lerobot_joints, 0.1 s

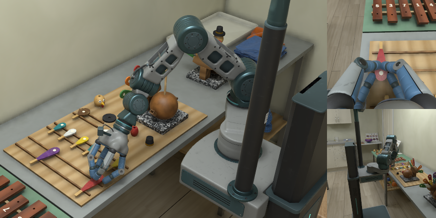R joints 58 -107 43 108 -26 -5 101, 369 339 46, 0 67 -74, 70 -53 -48, 25, tips 0 -12 157, 9 0 157, 0 32 157, -34 0 157. Torso joints 586. Base. Camera -515 1151 1114, 51 -66 -56, -76 -64 6
{"j1.pos": 57.9, "j2.pos": -107.1, "j3.pos": 43.0, "j4.pos": 107.6, "j5.pos": -25.9, "j6.pos": -4.7, "j7.pos": 100.5, "grip.pos": 16, "thumb_x.pos": 0.0, "thumb_y.pos": -12.3, "thumb_z.pos": 156.7, "index_x.pos": 8.8, "index_y.pos": 0.0, "index_z.pos": 157.3, "middle_x.pos": 0.0, "middle_y.pos": 31.8, "middle_z.pos": 157.1, "ring_x.pos": -33.5, "ring_y.pos": 0.0, "ring_z.pos": 156.9, "t1.pos": 586.2, "forward.pos": 0.0, "left.pos": 0.0, "turn_left.pos": 0.0}

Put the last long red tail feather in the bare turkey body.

{"j1.pos": 59.0, "j2.pos": -109.2, "j3.pos": 36.1, "j4.pos": 110.6, "j5.pos": -23.0, "j6.pos": -1.8, "j7.pos": 98.4, "grip.pos": 6, "thumb_x.pos": 0.0, "thumb_y.pos": -9.9, "thumb_z.pos": 155.3, "index_x.pos": 4.8, "index_y.pos": 0.0, "index_z.pos": 154.8, "middle_x.pos": 0.0, "middle_y.pos": 28.3, "middle_z.pos": 156.1, "ring_x.pos": -30.6, "ring_y.pos": 0.0, "ring_z.pos": 155.8, "t1.pos": 586.3, "forward.pos": 0.0, "left.pos": 0.0, "turn_left.pos": 0.0}
